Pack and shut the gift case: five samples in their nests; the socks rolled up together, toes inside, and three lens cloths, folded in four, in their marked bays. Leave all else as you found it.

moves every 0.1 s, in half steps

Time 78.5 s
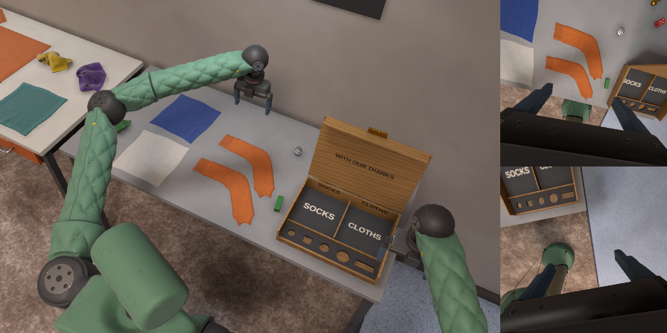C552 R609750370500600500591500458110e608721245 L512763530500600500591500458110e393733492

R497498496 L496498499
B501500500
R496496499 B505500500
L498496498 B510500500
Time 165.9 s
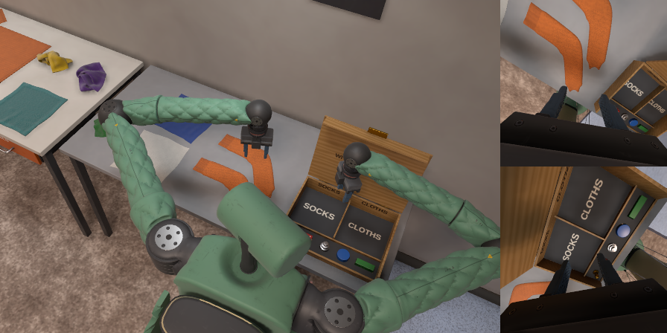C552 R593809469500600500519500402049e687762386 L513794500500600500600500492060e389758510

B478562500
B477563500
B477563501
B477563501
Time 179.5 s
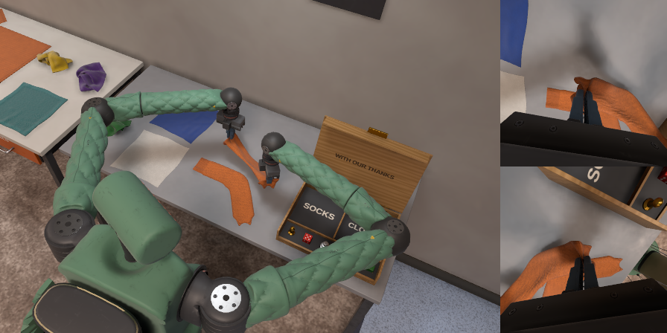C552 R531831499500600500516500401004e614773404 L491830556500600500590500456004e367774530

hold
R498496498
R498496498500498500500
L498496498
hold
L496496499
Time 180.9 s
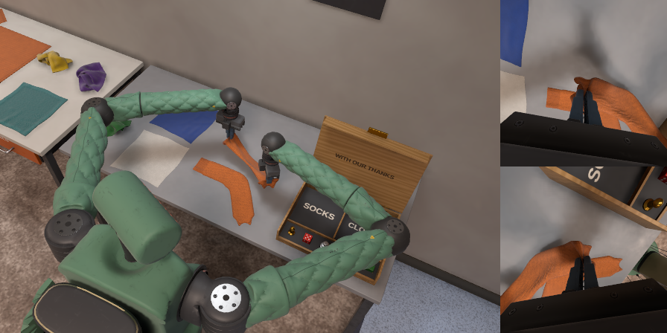C552 R531831499500600500516500401004e614773404 L491830556500600500590500456004e367774529

R485506489 L483506489
R479510486 L479510486
R476514482 L476514482
R474516483 L476516482
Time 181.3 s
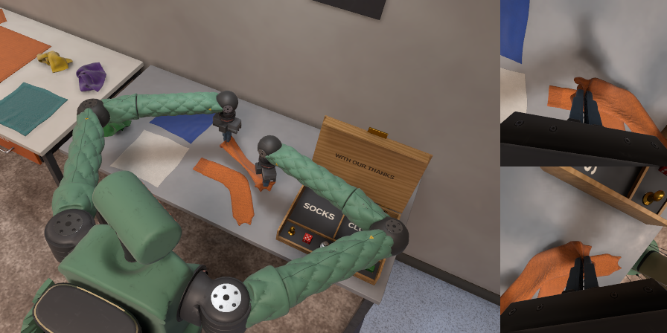C552 R527833496500600500516500401004e614774404 L487833554500600500590500456004e363776529

R474518483 L476518481
R474520483 L476518482
R476520481e491512514 L476520482
R478520482e491510514 L476520482
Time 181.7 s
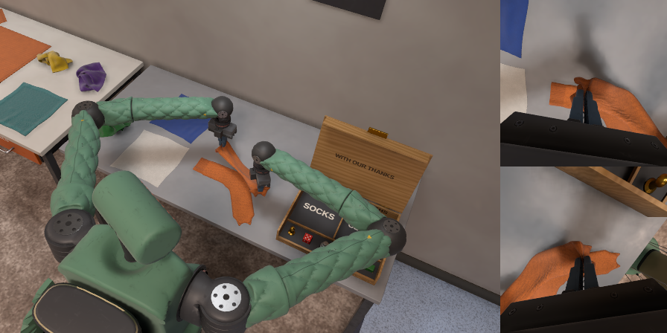C552 R522838493500600500516500401004e613776406 L482837550500600500590500456004e358778528

R478518482 L476520482
R476520482 L476520482
R476520482 L476520482e487510497
R478522484 L478520484
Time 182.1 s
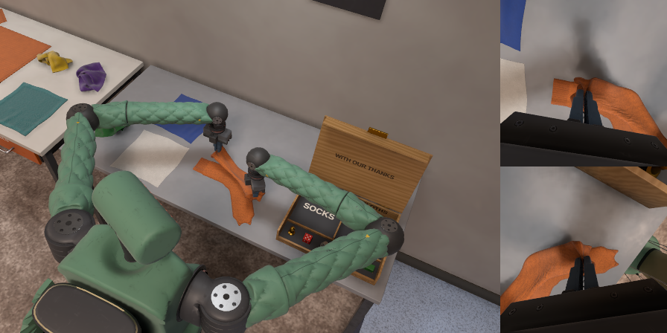C552 R518842490500600500516500401004e612779407 L478842547500600500590500456004e353780527

R478522484 L479520486
R478522484 L480522484
R480522484 L480524484
R481524486 L481524486
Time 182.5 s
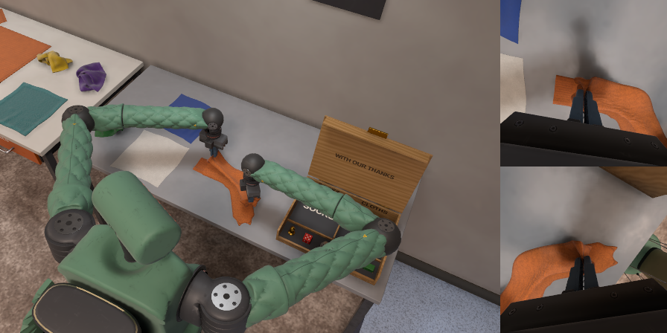C552 R513848487500600500516500401004e611782408 L473847544500600500590500456004e349782526

R481526486 L481524486
R481526486 L481524486
R483524485 L483526485
R483524487 L485526487
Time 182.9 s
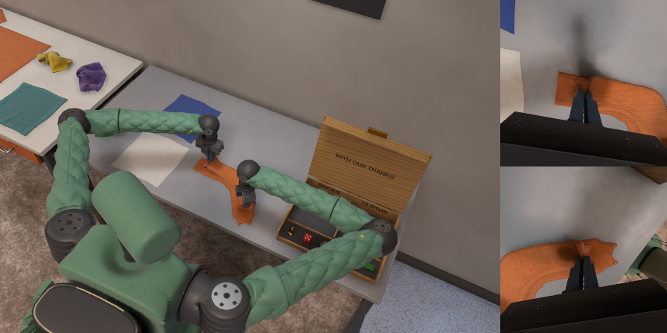C552 R509853484500600500516500401004e610785410 L469853542500600500590500456004e345784524

R485524487 L485524487
R487522488 L485520489
R490516490 L490514492
R493510493 L494510493
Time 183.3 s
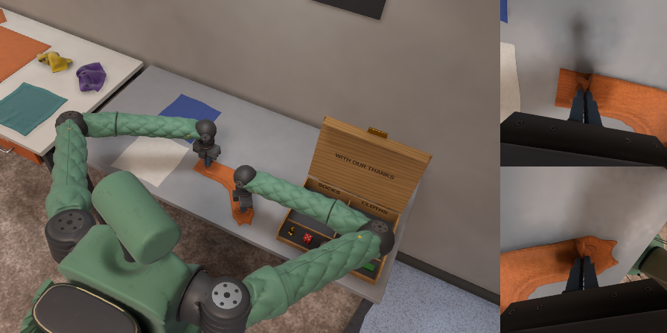C552 R506858482500600500516500401004e609789410 L467858540500600500590500456004e342786523

hold
R500500498
L500496498
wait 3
L502498498
hold
L502498498
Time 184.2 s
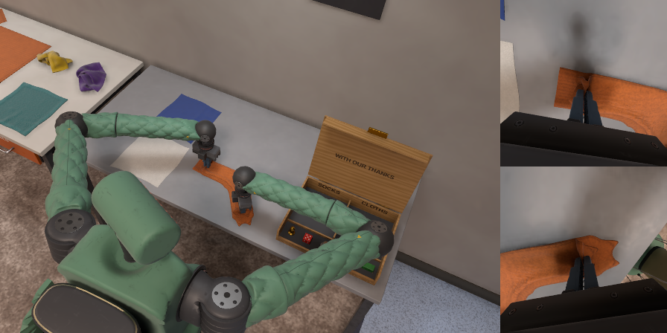C552 R506859482500600500516500401004e609789411 L466859539500600500590500456004e342787523

hold
hold
R499498496500500500510 L500498498502498500510
R499498496500500500507 L498498498502498500507
L496498499500500500500
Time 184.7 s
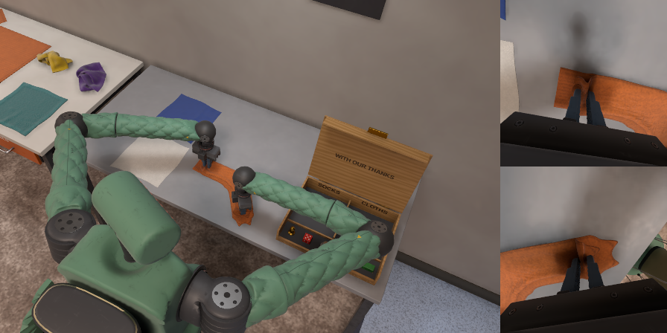C552 R506859482500600500516500401014e609789411 L466859539500600500590500457013e342787523

R501498496500500500503 L496496499500500500505
L498496500500500500500
R501498496500500500508 L498496500500500500510
R499496496
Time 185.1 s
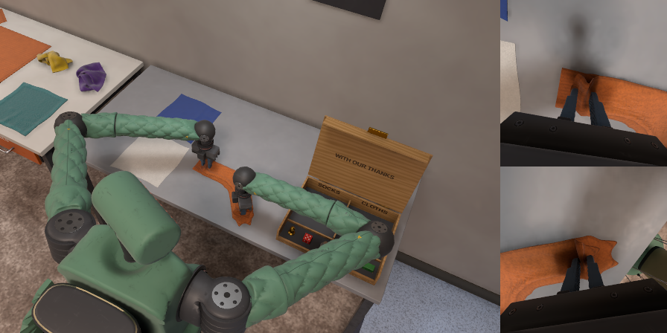C552 R506859481500600500516500401016e609789410 L466859540500600500590500457022e341787523

R499496496500500500514 L496498499500500500506
R501498496 L496498499
R501498496500500500506 L496496499500500500506
L498496500
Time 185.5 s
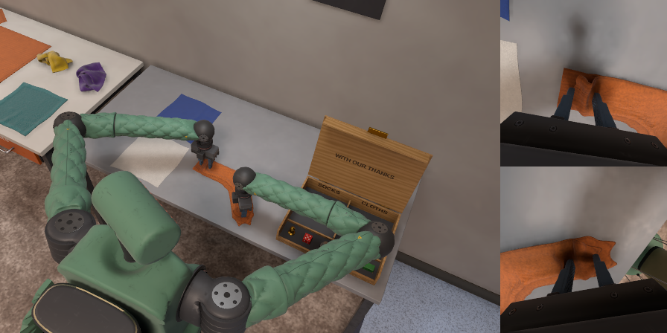C552 R506859481500600500516500401034e609789410 L465859540500600500590500457034e341787523

R499498496500500500505 L496496501500500500505
R499498496
R501498496502500500506 L496496499500500500506
R501496496
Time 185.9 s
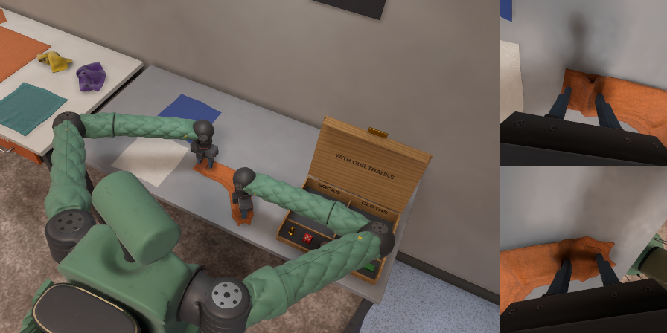C552 R506859481500600500516500401045e609789410 L464859540500600500590500457045e340787522

L498498498
R499498496
Re499496504
L500496500
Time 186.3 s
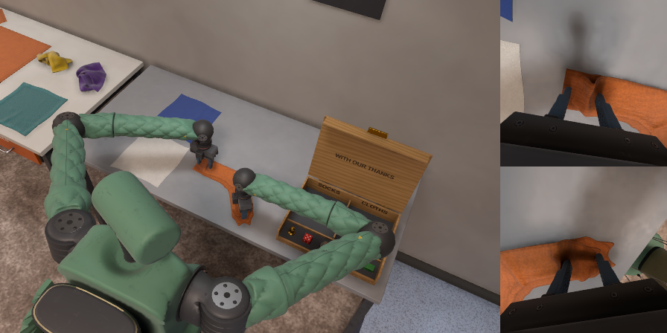C552 R506859480500600500516500401045e609789410 L464859540500600500590500457045e340787522

hold
L500496498
hold
R500496498 L500492498
R500494498 L500484498
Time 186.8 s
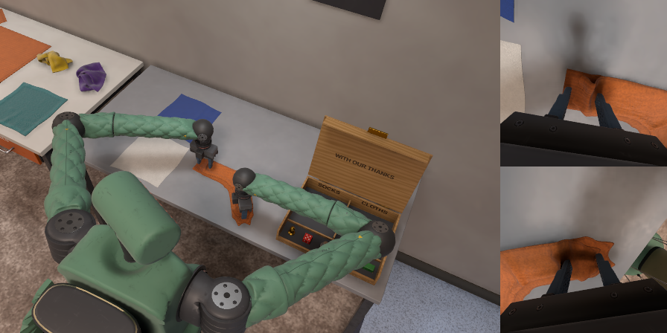C552 R506859480500600500516500401045e609788410 L464858541500600500590500457045e340787522

R502490498 L502472498
R502488498 L502460498
R500486498 L500450498
R500484498 L499442496e505474505
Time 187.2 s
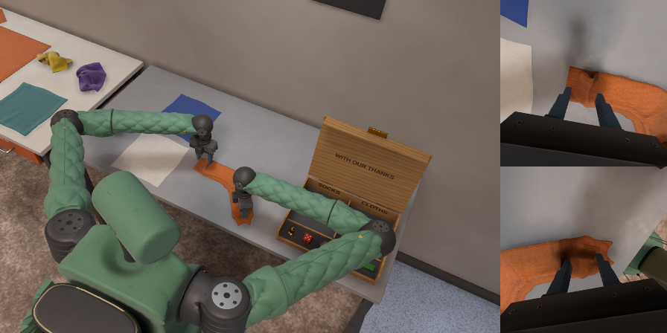C552 R506857480500600500516500401045e610787410 L464850541500600500590500457045e339784523

R500482498 L501442496
R502484498 L502444498
R500488498 L500458498
R500492498 L500468498
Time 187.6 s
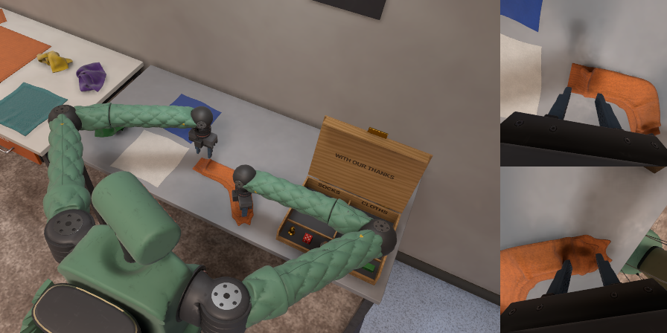C552 R506855480500600500516500401045e610786410 L464841541500600500590500457045e339779523

R500494498 L500480498
hold
hold
L502496498
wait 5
R499500496500500500503
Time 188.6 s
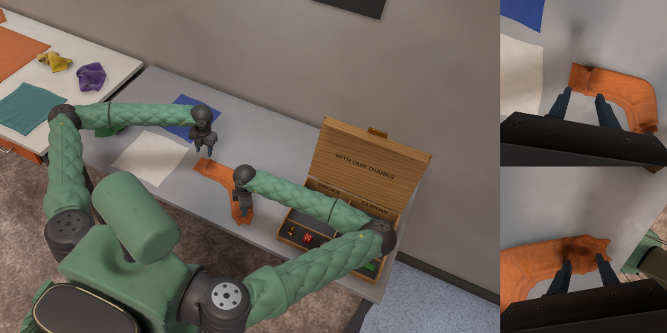C552 R506854480500600500516500401045e610786410 L464839541500600500590500457045e339778523

R499502496502500500509
R499506496
R499506496504500501506
R497510496504500501500
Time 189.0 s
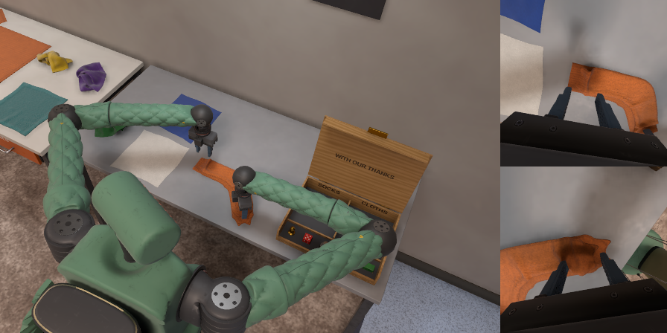C552 R506856480500600502516502401060e610787409 L464839541500600500590500457045e339778523

R497512496504500501500
R500514498
R500514498
R500514498
